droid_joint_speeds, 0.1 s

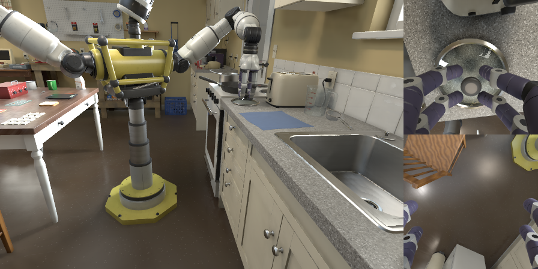R joints 21 132 -10 91 -50 103 84, 384 -813 1225, 0 0 -100, 0 100 0, 202, tips 29 -117 235, 29 116 235, -29 116 235, -29 -116 235. L joints -26 134 27 111 -55 72 -4, 598 471 963, 0 0 -100, 77 -64 0, 30, tips 29 28 235, 29 -28 234, -29 -28 234, -29 27 234. Torso joints 491. Camera 1513 -587 1246, -73 57 -38, 61 79 3

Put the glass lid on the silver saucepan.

[0.00, 0.00, 0.00, 0.00, 0.00, 0.00, 0.00, 0.00, 0.000, 0.000, 0.000, 0.000, 0.000, 0.000, 0.000, 0.000, 0.000, 0.000, 0.000, 0.000, 0.00, 0.00, 0.00, 0.00, 0.00, 0.00, 0.00, 0.85, 0.000, 0.000, 0.000, 0.000, 0.000, 0.000, 0.000, 0.000, 0.000, 0.000, 0.000, 0.000, 0.000]
